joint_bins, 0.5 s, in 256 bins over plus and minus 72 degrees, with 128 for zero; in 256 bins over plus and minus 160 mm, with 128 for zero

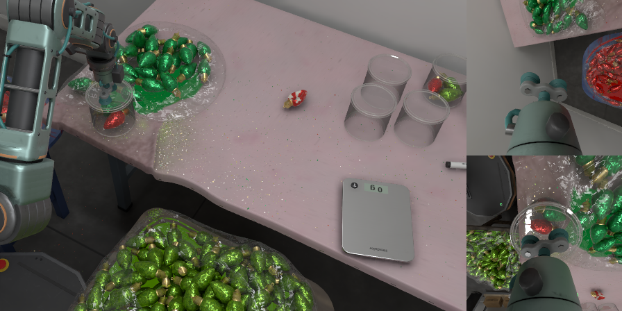R joints 139 -11 17 101 4 -37 89, 531 -87 107, 0 0 -100, 95 32 0, 0. L joints 169 16 27 118 26 -14 65, 545 177 347, 64 -9 -76, -67 41 -62, 40. Torso joints 520. Camera -234 -801 1134, 57 26 -78, 46 -88 5

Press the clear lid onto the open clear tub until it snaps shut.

130 129 128 129 128 127 128 255 128 128 128 128 128 128 128 255 128
